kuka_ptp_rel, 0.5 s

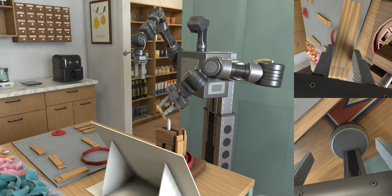R joints 149 -5 -133 100 -30 51 -160, 453 -11 354, 0 0 -100, 0 -100 0, 110. L joints 118 85 -110 119 -50 14 -22, 480 396 254, 49 -52 -70, -24 69 -68, 33. Torso joints 736. Base. Camera 936 1411 563, -34 -91 -22, -94 35 0

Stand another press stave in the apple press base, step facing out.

L: PTP_REL {A1 2.49, A2 9.16, A3 5.21, A4 -1.88, A5 -5.69, A6 5.97, A7 -27.43}
L: GRIP(0.0)
